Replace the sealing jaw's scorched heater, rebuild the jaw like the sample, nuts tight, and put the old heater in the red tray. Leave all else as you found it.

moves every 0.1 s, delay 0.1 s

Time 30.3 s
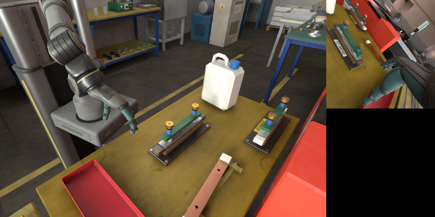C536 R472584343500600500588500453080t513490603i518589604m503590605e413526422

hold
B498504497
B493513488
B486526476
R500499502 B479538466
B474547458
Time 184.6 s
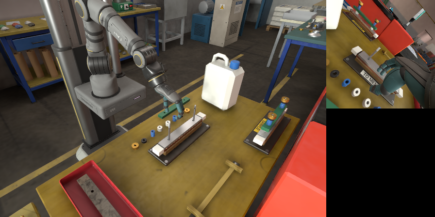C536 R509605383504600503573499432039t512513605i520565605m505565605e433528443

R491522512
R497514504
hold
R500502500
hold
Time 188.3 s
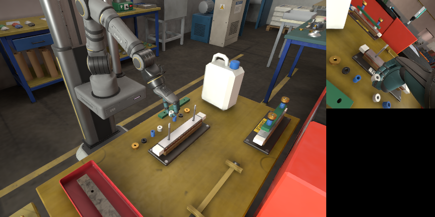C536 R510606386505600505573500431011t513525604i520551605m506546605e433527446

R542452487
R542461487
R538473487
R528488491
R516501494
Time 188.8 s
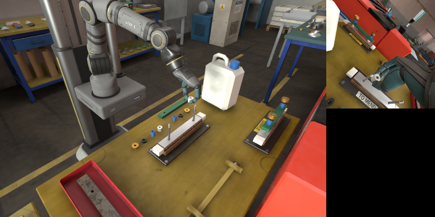C536 R525590381504600505573500431011t513525604i520550605m506546605e439530439

R507507497
hold
hold
hold
hold
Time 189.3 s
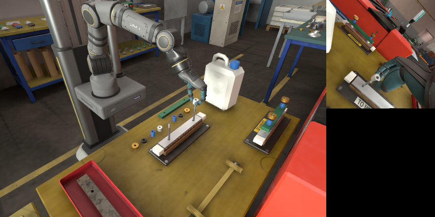C536 R530591380505600505573500431011t513525604i520550605m506546605e442532436

hold
R499502499
R499503499
R499505499e498501497
R499505499e498501497
R499505499e499501497
R500505499e500501499
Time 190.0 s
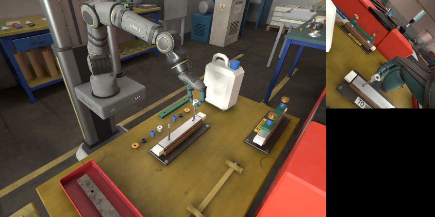C536 R529592380505600505573500431011t513525604i520550605m506546605e441532435

R500505500e500501499
R500506500t502512496i499493497m499494497
Rt502514496i499492497m499493497
Rt502515495i498491497m499492496
Rt502510498i498493498m499495498
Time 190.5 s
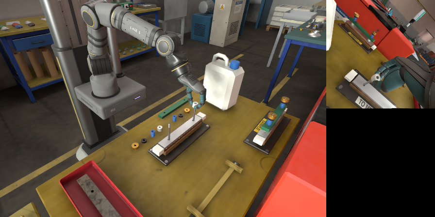C536 R529594380505600505573500431010t513525604i520550605m505546605e441533435

hold
Rm500495498
Rt501511497m500496498
R499504500
R499512500
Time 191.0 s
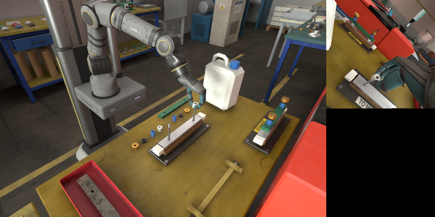C536 R529594380505600505573500431010t514525605i520551606m505546605e441533435

R499521500
R500528500m500495498
R500531500t501513496i499491497m500494497
R500531500t501514496i499490497
R499525500t501515495i499490496
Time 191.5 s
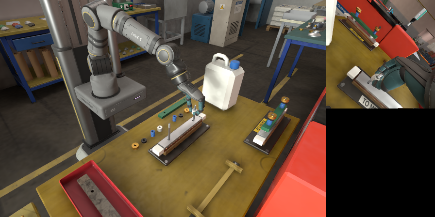C536 R529603380505600505572500431010t513525604i520551606m505546605e442534433

R499518500
Rm500493496
R499505500
hold
hold
